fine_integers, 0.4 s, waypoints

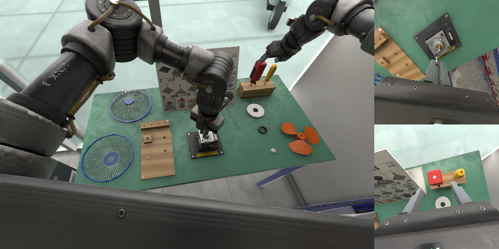R 777 -295 260, 45 12 -88, 26 -97 0, 70. L 424 -27 163, 0 0 -100, -51 -86 0, 8. Camera 120 7 697, 53 6 -85, 11 -99 0
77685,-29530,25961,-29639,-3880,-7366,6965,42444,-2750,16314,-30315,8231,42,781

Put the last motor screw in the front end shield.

77710,-29512,26017,-29643,-3918,-7392,6872,42482,-2748,15689,-30384,8104,35,0
